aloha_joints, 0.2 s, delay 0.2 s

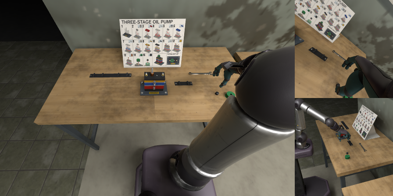R joints 17 9 -25 106 43 45 -69, 462 -214 135, 2 0 -100, 100 4 2, 63, tips 15 8 125, 24 85 125, 6 86 125, -10 40 66, -21 39 59. Torso joints 568. Camera 13 154 593, 57 1 -82, 2 -100 0
[0.290, 0.151, -0.442, 1.847, 0.754, 0.783, -1.199, 0.66, 0.015, 0.008, 0.125, 0.024, 0.085, 0.125, 0.006, 0.086, 0.125, -0.010, 0.040, 0.066, -0.021, 0.039, 0.059, 0.568]

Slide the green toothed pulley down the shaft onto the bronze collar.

[0.539, 0.397, -0.461, 1.673, 0.951, 0.930, -1.508, 0.66, 0.015, 0.007, 0.124, 0.024, 0.085, 0.125, 0.006, 0.086, 0.125, -0.010, 0.040, 0.066, -0.021, 0.039, 0.059, 0.568]
